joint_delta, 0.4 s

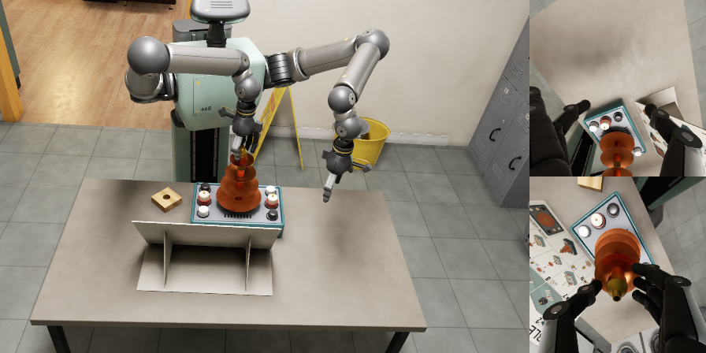R joints 132 10 -93 128 -66 34 82, 300 20 305, 0 0 -100, -68 74 0, 45, tips 0 -32 145, 23 28 146, 0 30 147, -23 28 146. L joints 133 37 -127 105 -74 30 -78, 521 241 283, 0 0 -100, 66 -75 0, 80, tips 0 50 145, 23 -103 129, 0 -48 146, -23 -103 129. Torso joints 685. Base. Camera 1428 -445 1245, -68 34 -65, 37 93 9

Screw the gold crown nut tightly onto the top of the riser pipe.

R526500476503534508021498t500500500i500502500m500499500r500501500 L500500500500500500500499t500499500i500500500m500500500r500499500 B500500500
